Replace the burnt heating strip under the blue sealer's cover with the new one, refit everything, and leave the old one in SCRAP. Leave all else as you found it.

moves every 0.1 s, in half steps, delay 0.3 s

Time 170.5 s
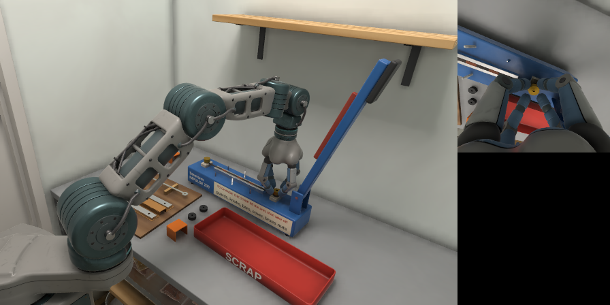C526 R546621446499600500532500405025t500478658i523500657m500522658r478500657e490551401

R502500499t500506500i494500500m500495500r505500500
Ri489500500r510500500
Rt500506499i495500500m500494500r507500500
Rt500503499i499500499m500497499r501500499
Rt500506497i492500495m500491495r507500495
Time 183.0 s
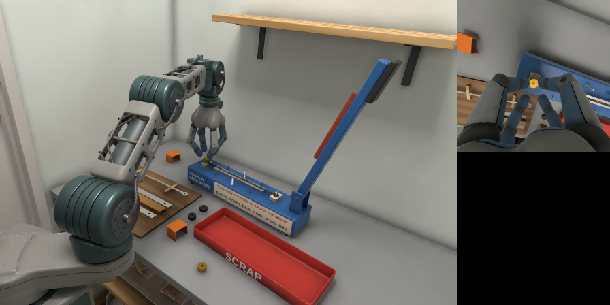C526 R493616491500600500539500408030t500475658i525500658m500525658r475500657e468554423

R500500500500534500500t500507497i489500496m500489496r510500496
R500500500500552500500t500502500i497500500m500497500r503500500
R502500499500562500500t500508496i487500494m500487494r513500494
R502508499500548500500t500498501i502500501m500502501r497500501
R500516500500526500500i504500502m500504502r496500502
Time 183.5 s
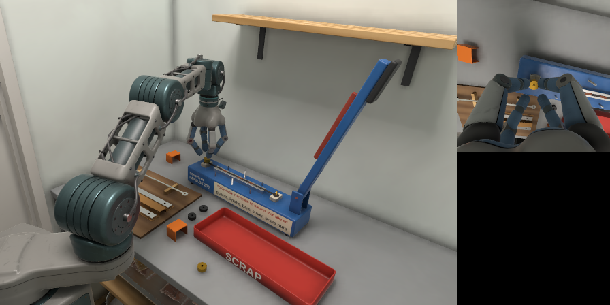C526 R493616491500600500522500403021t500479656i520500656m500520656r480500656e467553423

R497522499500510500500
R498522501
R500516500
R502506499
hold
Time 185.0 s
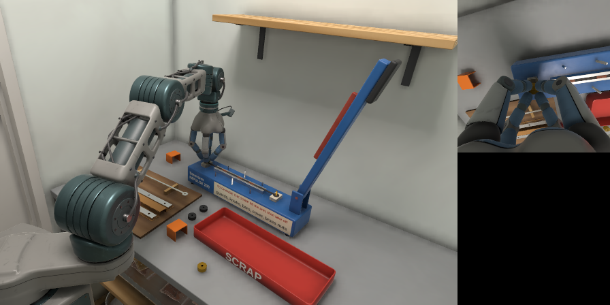C526 R493621491500600500492500400008t500486656i514500656m500513656r487500656e468554423

R500504500500484500500t500504498i494500497m500494497r506500497
R500504500500466500500t500505498i493500497m500493497r507500497
R500504500500450500500i492500496m500492496r509500496
R500504500500436500500t500505497i491500495m500491495r510500495
R500504500498416501500t500506497i490500494m500490495r511500494e503510501
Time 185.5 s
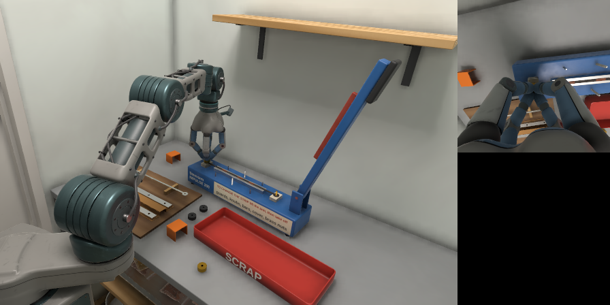C526 R493621491500600501504501400005t500488655i512500655m500512655r488500655e468554423

R500504500498400501500t500507496i488500493m500489493r512500493
R500504500500394500500i487500493m500488493r513500493
R500504500500392500500t500508495i486500492m500486492r514500491
R500504500500392500500t500509495i485500491r515500491
R500504500500392500500i484500490m500484490r516500490e503512501
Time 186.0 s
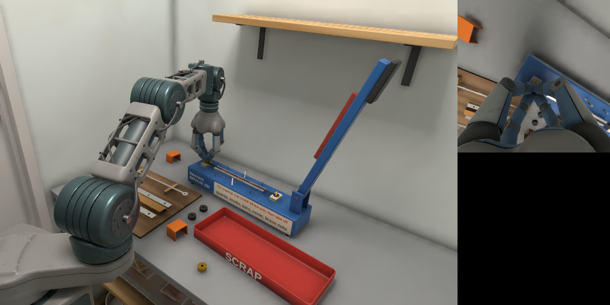C526 R493621491500600500574500432004t500488655i512500655m500512655r489500655e468555423

R500504500500392500500t500510494i483500489m500483490r517500489
R500504500500392500500t500511494i482500489m500482489r518500489
R498504501500392500500t500512493i481500488m500481488r520500488
R498504501500392500500i480500487m500480487r521500487
R498504501500392500500t500513492i479500486m500479486r522500486
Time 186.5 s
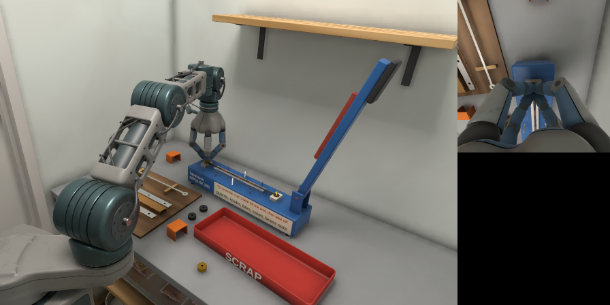C526 R493621491500600500597500524004t500488655i512500655m500512655r489500655e468557423

R498504501500392500500t500514492i478500485m500478486r523500485
R498504501500392500500t500515491i477500484m500477485r524500484
R498504501499392498500i476500483m500476483r525500483
R498504501499392498500t500516490i475500483m500475483r526500482
R498504501498392501500i474500482m500474482e502508499
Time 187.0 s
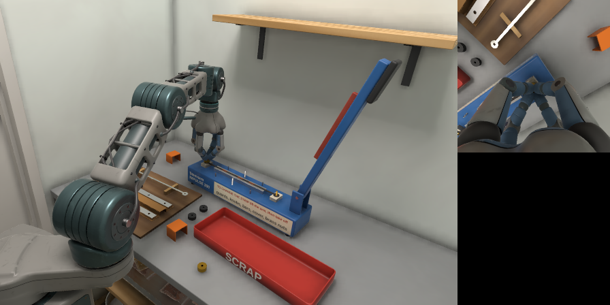C526 R493621491500600501533499594004t500489655i512500655m500512655r489500655e469558422

R500504500498392501500t500517489i473500481m500473481r527500480
R500504500500392500500t500518488i472500480m500472480r528500479
R498504501500392500500t500519488i471500479m500471479r529500479e496490498
R498504501500390500500t500519487i470500478m500470478r530500477
R498504501500392500500t500520487i469500477m500470477r531500476
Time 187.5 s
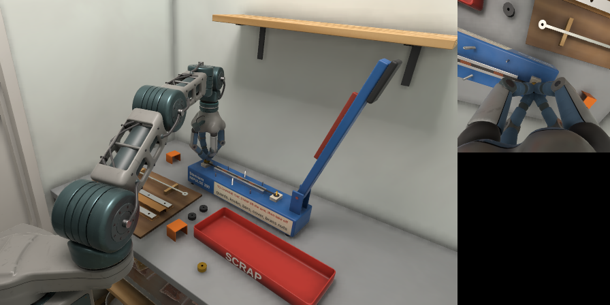C526 R493621491500600500439500579004t500489655i512500655m500512655r489500655e469559423

R498504501500392500500t500521486i468500476m500469476r532500475
R498506501500392500500i468500474m500468475r533500474
R498506501500398500500t500522485i467500474m500467474r534500473
R500506500500436500500t500522484i466500473m500466473r534500472
R500506500500476500500t500523484i465500472m500465472r535500471
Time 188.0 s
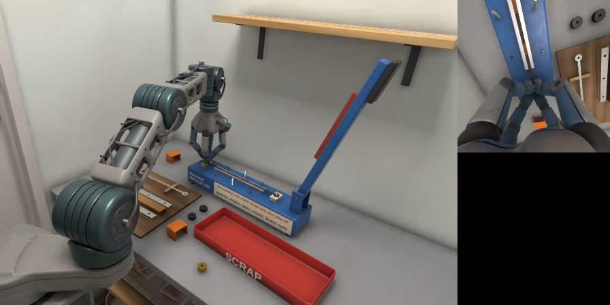C526 R493621491500600500400500492004t500489655i512500655m500512655r489500655e469559423

Rt500524483i464500471m500465471r536500470
Ri464500470m500464470r537500469
hold
Rt500517489i473500480m500473480r528500480
R498504501t500502497i493500494m500493494r507500494
Rt500491502i508500502m500508502r491500502
Rt500489503i511500503m500511503r489500503
Ri513500504r487500504
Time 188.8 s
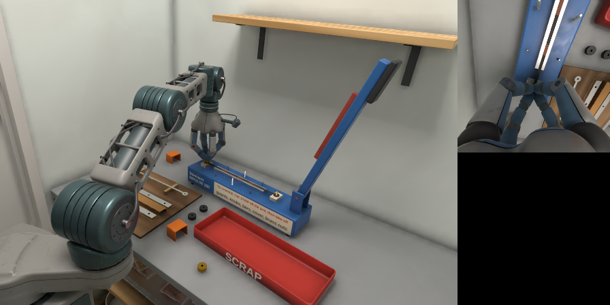C526 R493621491500600500407500464004t500488655i512500655m500512655r489500655e469559423

R500502500i510500503r492500502
Rt500499500i503500500r498500500
Ri499500500m500501500
hold
R500500500500506500500i498500500r501500500
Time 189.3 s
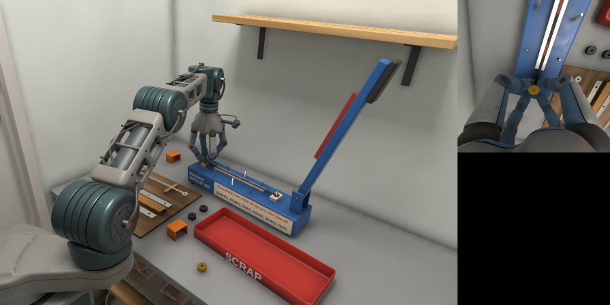C526 R493621491500600500407500464025t500478658i524500658m500522658r477500658e469559423

R500498500500544500500m500499500
R500498500500584500500
R500500500500602500500e498494501
R500502500500606500500
R500500500500606500500
R500498500500606500500e500500500
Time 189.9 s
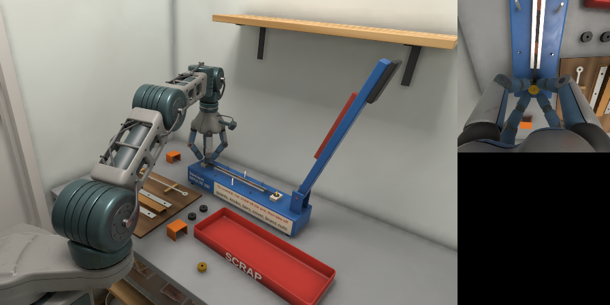C526 R493621491500600500400500505025t500478657i522500658m500522657r478500658e469558423

R500500500500606500500
R502502499500608500500
R500500500500606500500
R498500501498606501500
R500500500500606500500
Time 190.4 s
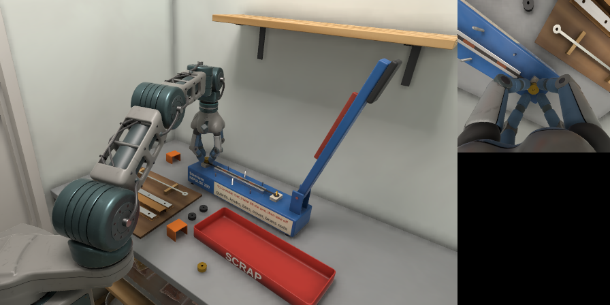C526 R493621491500600500449500586025t500478657i522500658m500522657r478500658e468557423

R500500500500606500500
R500498500500606500500
R502500499500606500500e502504499
R500502500500606500500
R499500498500608500500
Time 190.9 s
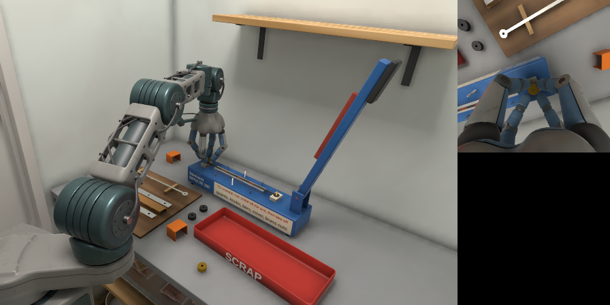C526 R493621491500600500545500590025t500478657i522500658m500522657r478500658e468555423

R500498500500606500500
R500500500502606499500
R500500500502606499500
R500498500500606500500
R500500500500606500500
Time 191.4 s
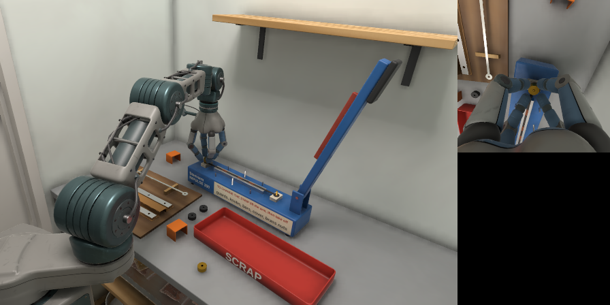C526 R493621491500600500599500512025t500478657i522500658m500522657r478500658e468554423

R500502500500606500500
R500500500500606500500
R500498500500608500500e501500497
R500498500502608499500
R500500500502598499500
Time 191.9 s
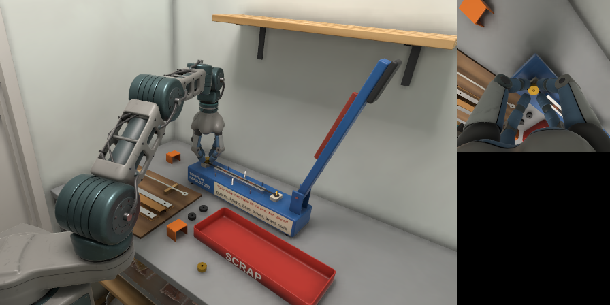C526 R493621491500600500564500423025t500478657i522500658m500522657r478500658e467552424

R500500500500562500500
hold
R500500500500504500500
hold
hold
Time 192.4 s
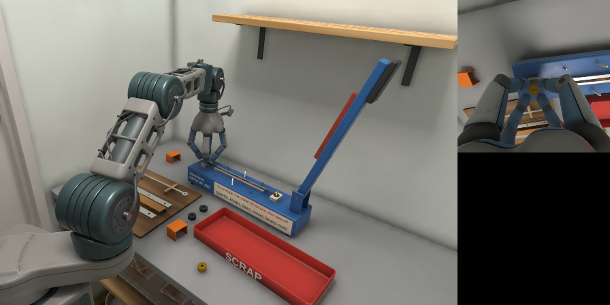C526 R493621491500600500492500400025t500478657i522500658m500522657r478500658e467552423

Rt500506500i495500500m500495500r506500500
Rt500510500r510500500
Rt500505500i494500500m500495500r505500500
Rt500500499i494500500m500499500r501500500
Rt500505497i493500497m500493497r508500496
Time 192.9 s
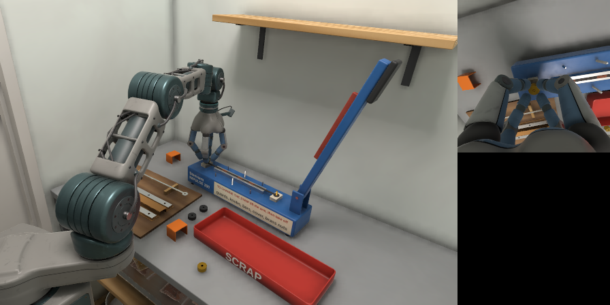C526 R493621491500600500492500400017t500483658i519500658m500519658r482500658e467552423

Rt500507497i492500496m500491496r510500495
Rm500492496r510500495
Ri494500497r507500497
R500504500500492500500t500503499i495500497m500496498r505500498
R500504500500456500500i494500497m500495498r507500497
R500504500500416500500t500504498i493500496m500494497r508500496
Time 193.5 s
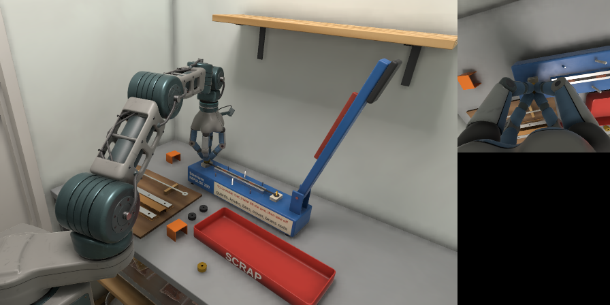C526 R493621491500600500492500400005t500488655i513500656m500512655r488500655e467552423

R500504500498396501500t500505498i492500496m500492496r509500496e503510501
R500504500500392500500t500505497i491500495m500491495r510500495
R500504500500392500500t500502499i495500498m500495498r505500498
R500504500500392500500t500509495i485500491m500485491r515500491
R501504502500392500500t500515491i475500484m500476484r525500483e504512500
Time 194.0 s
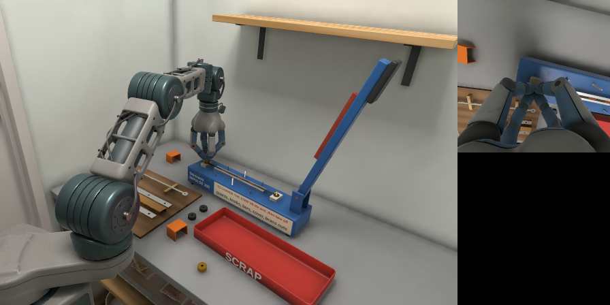C526 R493621491500600500550500414004t500489655i512500655m500512655r489500656e467553423

R501504502500392500500
R501504502500392500500
R501504502500392500500
R501504502500392500500
R501504502500392500500e504512502
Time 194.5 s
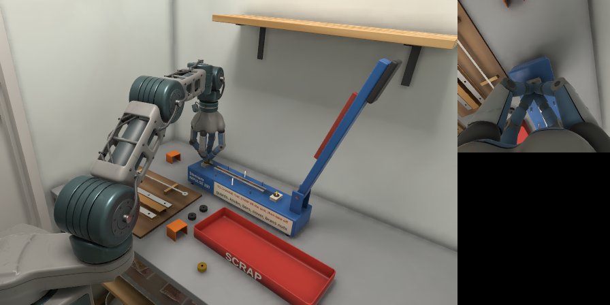C526 R493621491500600500600500495004t500489655i512500655m500512655r489500655e468554423

R501504502500392500500
R501504502500392500500
R499506503500392500500
R499506503500392500500
R499506503500392500500
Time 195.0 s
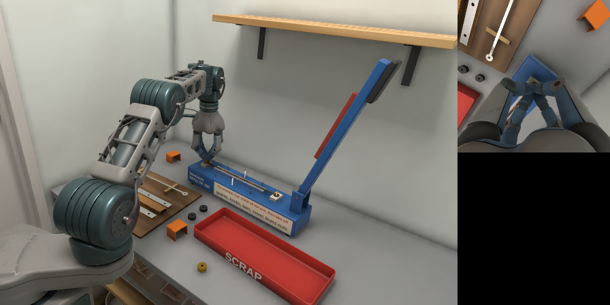C526 R493621490500600500559500581004t500489655i512500656m500512655r489500655e468556423

R499506503499392498500
R498506501500390500500e500510500
R498506501500390500500
R498506501500392500500
R498506501500392500500
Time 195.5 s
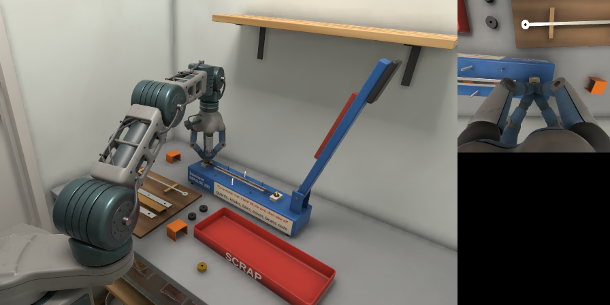C526 R493620491500600500465500594004t500489655i512500655m500512655r489500655e469557423

R498506501500392500500
R498506501500392500500
R498506501500392500500e500504500
R498506501500398500500
R498506501500436500500
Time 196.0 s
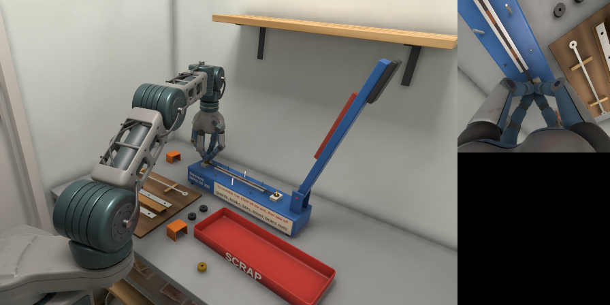C526 R493620491500600500402500522004t500489655i512500655m500512655r489500655e469559423

R498506501500476500500
hold
hold
Ri476500484r524500484
Rt500509494i483500489m500483489r517500489
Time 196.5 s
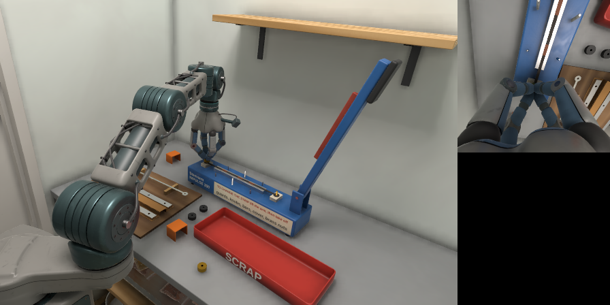C526 R493620491500600500406500465004t500489655i512500655m500512655r489500655e469559423

Rt500498499i498500497m500498497r501500497
Rt500490502i509500502m500509502r490500502
Rt500489503i511500503m500511503r489500503
Ri512500504r491500503
R501502497i512500504
Rm500501500
Ri501500500
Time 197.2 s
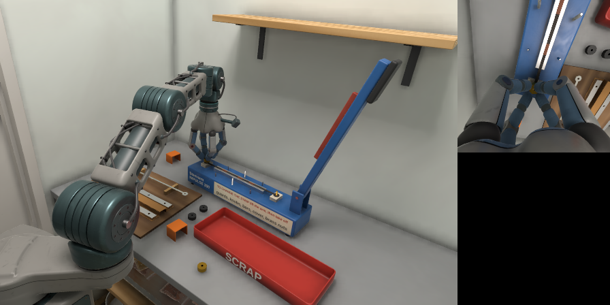C526 R493621491500600500406500465023t500479657i519500657m500521657r480500657e469559423

Ri498500499
R500500500500506500500i497500499
R500500500500544500500
R500500500500584500500
R500500500500602500500e500496500
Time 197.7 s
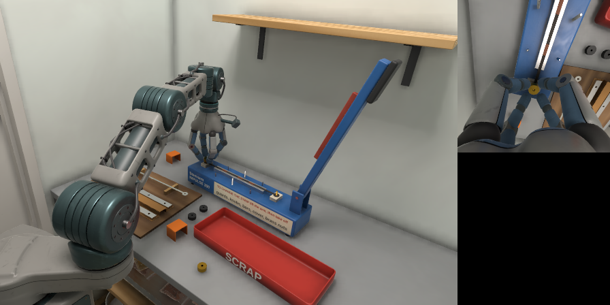C526 R493621491500600500406500466025t500478658i524500658m500522657r479500658e469559423

R500500500500606500500
R500500500500606500500e501498502
R500500500500606500500
R500500500500606500500
R500500500500606500500e499500498
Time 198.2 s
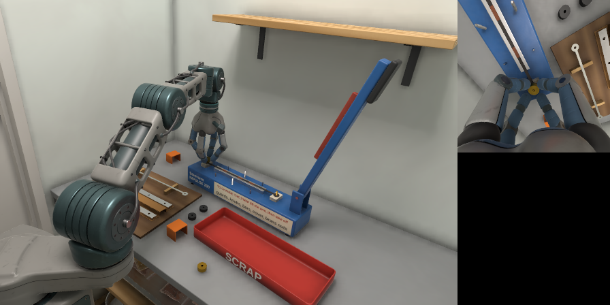C526 R493621491500600500414500552025t500478658i522500657m500522657r478500658e469558423

R500500500500606500500
R500500500500608500500
R500500500500606500500
R500500500500606500500
R500498500500606500500
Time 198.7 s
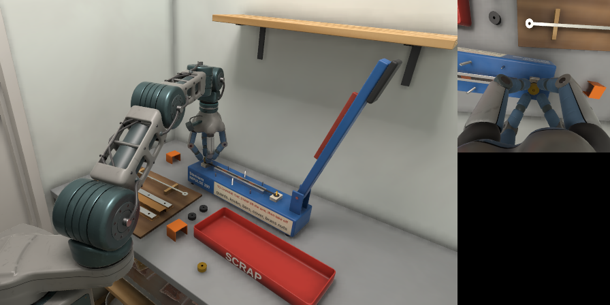C526 R493621491500600500497500600025t500478658i522500657m500522657r478500658e468557423

R500500500500606500500
R500500500500606500500
R500500500501606502500
R500500500501606502500e505500497
R500500500500608500500
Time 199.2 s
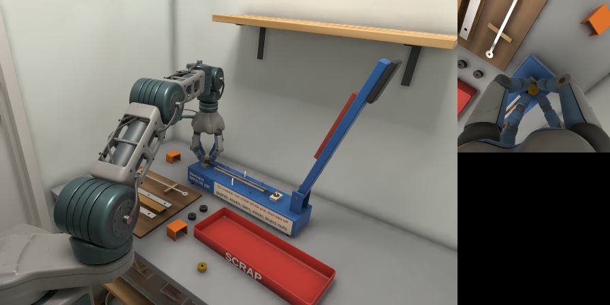C526 R493621491500600500582500558025t500478658i522500657m500522657r478500658e468555423

R500500500500608500500e499496498
R500498500500606500500
R502500499500606500500e500496500
R500500500500606500500
R498500501500606500500e499498498
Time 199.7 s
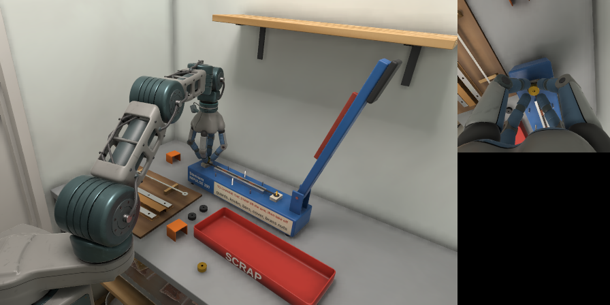C526 R493621491500600500593500463025t500478658i522500657m500522657r478500658e468554423

R500500500500606500500
R502500499500606500500
R500500500500600500500e498496497
R500498500500562500500
R499500498500522500500
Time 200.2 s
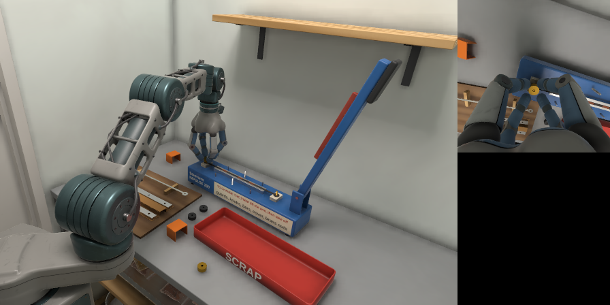C526 R493621491500600500520500402025t500478658i522500657m500522657r478500658e467552423

hold
hold
Rt500505500i494500500m500495500r505500500
Ri490500500m500490500
Rt500506500i495500500m500495500r505500500
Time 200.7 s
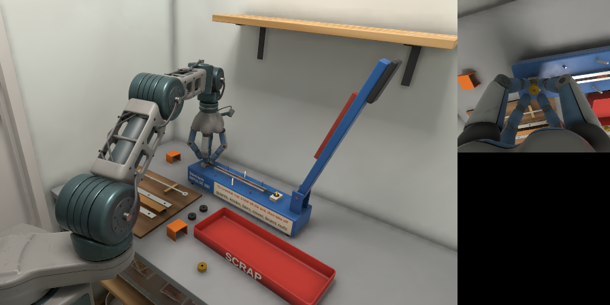C526 R493621491500600500492500400025t500478658i522500657m500522657r478500658e467552423

Rt500501500i500500499m500501500r506500500
Rt500506497i491500495m500491495r509500496
Ri490500495
hold
hold
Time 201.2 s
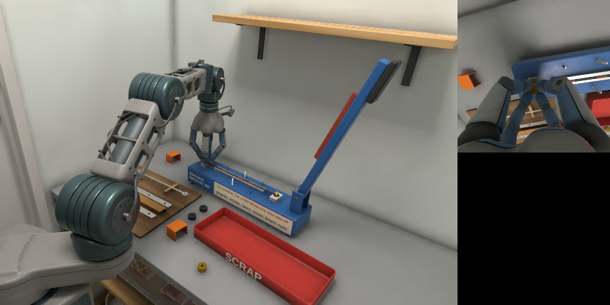C526 R493621491500600500492500400015t500483658i518500657m500517657r484500658e467552423

R500504500500494500500t500502499i494500498m500495498r505500497
R500504500500456500500t500503499m500494498r506500497
R500504500500416500500t500504498i492500496m500493496r507500496
R501504502499396498500t500504498i491500496m500492496r508500496
R501504502499392498500t500504498i490500495m500491495r509500495
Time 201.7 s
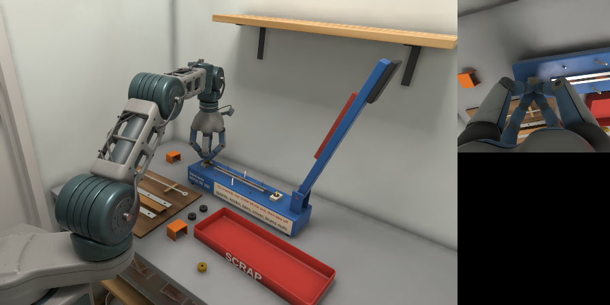C526 R493620491500600501505501400005t500488655i512500655m500512655r488500655e467552423

R500504500498392501500t500505497i489500494m500490494r510500494e504514500
R500504500498392501500t500506497i488500494m500489494r511500494
R500504500500392500500i487500493m500487493r512500493
R498504501500392500500t500507496i486500492m500486492r513500492
R498504501498392501500t500508495i485500491m500485491r515500491e501508502
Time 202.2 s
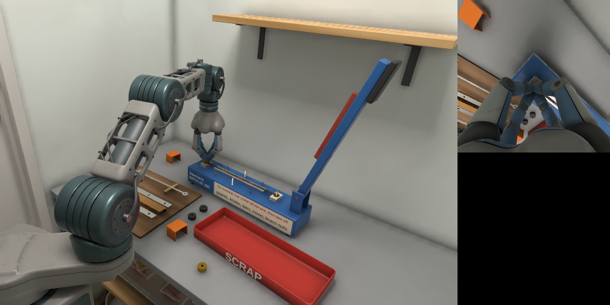C526 R493620491500600500585500448004t500488655i512500655m500512655r488500655e468554423

R498504501498392501500t500509495i484500490m500484491r516500491
R498504501500392500500i482500490m500483490r517500490
R500504500500392500500t500510494i481500489m500482489r518500489e504510502
R500504500498392501500t500511494i480500488m500481488r519500488
R500504500498392501500t500512493i479500487m500480487r520500487
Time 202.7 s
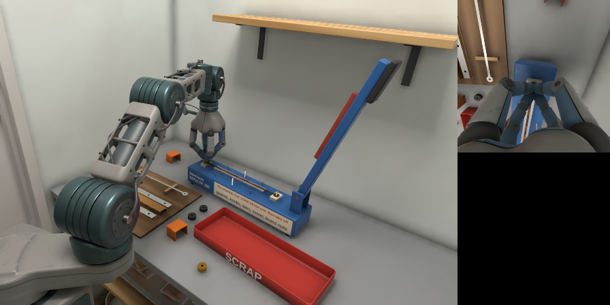C526 R493620491500600501590499543004t500488655i512500655m500511655r488500655e468554423

R500504500500392500500i478500486m500479487r521500487
R500504500500390500500t500513492i477500485m500478485r522500485
R498504501500392500500e501510502
R498504501499392498500t500514491i476500484m500476484r524500484
R498504501499392498500
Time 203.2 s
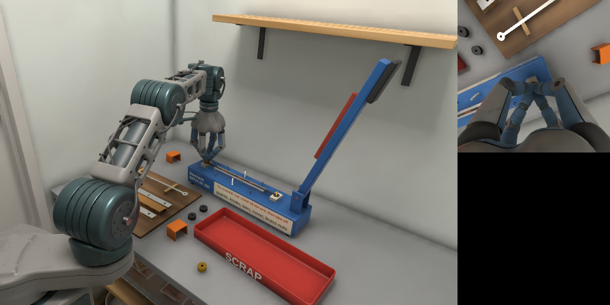C526 R493620491500600501513499599004t500488655i512500655m500511655r488500655e468556422

R500504500497392499500
R500506500498392501500e504508500
R500506500500392500500
R500506500500392500500
R500506500500392500500
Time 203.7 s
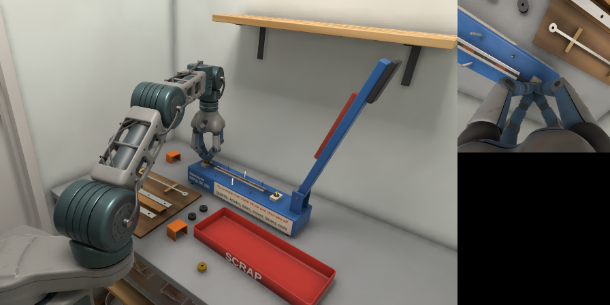C526 R493620491500600500425500566004t500488655i512500655m500511655r488500655e469558423

R500506500500392500500e498498501
R500506500500398500500
R500506500499436498500e493494499
R500506500500476500500
hold
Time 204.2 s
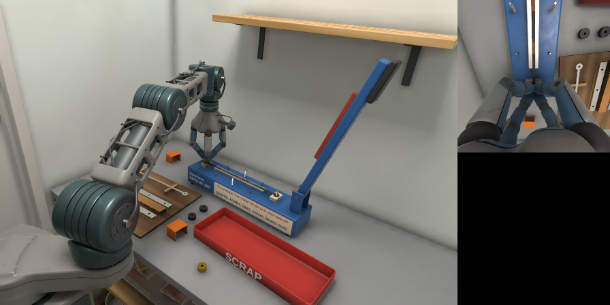C526 R493620491500600500403500474004t500488655i512500655m500511655r488500655e469558423

hold
hold
Rm500477484r523500484
Rt500509495i484500490m500484490r516500490
Rt500498500i498500498m500499498r501500498
R500504500t500491502i509500502m500509502r491500502
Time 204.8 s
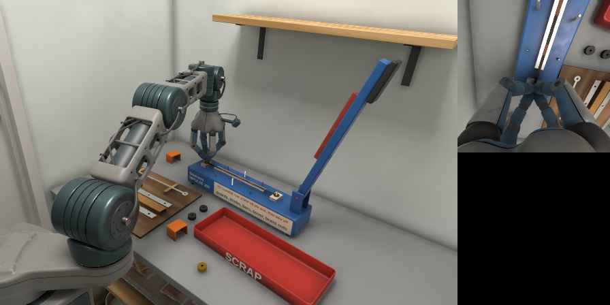C526 R493620491500600500407500464004t500488655i512500655m500511655r488500655e469558423

Rt500490503i511500503m500511503r489500503
Rt500491503i513500503r490500503
Rt500497501i509500502m500505501
R500500500i502500500r499500500
Ri499500500
Ri498500500
R500500500500506500500
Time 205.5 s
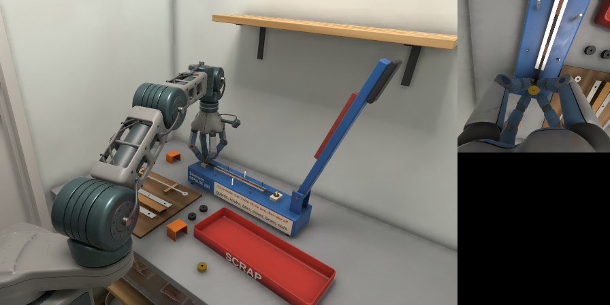C526 R493621491500600500407500465025t500478658i524500658m500522657r478500657e469558423

R500500500500544500500i499500500
R500500500500584500500e499496498
R500500500500602500500
R500498500500606500500e497496499
R498498501500606500500
R500500500500606500500e500498500
